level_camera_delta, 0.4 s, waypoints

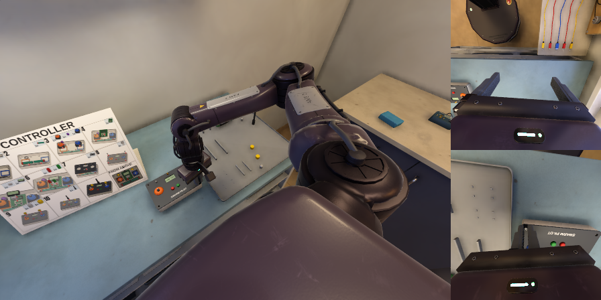R -101 601 326, 0 100 0, -68 0 -73, 8. L -397 417 -79, 0 100 0, -85 0 -53, 110. Base. Head -46 52. Camera 649, 0 78 62, 100 0 0

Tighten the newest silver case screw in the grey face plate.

R500501500499511500492 L500500500 B500500500
